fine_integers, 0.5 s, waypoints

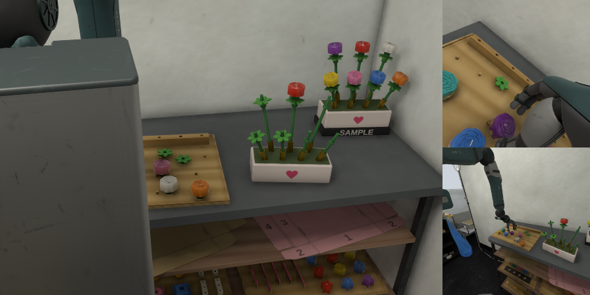R 538 -116 62, 0 0 -100, 96 -27 0, 50, tips 15 14 124, 24 79 125, 6 80 125. Base. Camera -433 -96 669, 83 -23 -51, -26 -97 2
53801,-11592,6229,24989,19039,2,5034,1494,1424,12447,2380,7944,12528,614,7974,12521,0,0,0

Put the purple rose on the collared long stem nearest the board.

53803,-11530,4064,24989,19003,-21,3752,1500,2078,12451,2380,7212,12533,612,7232,12521,-1,0,-2
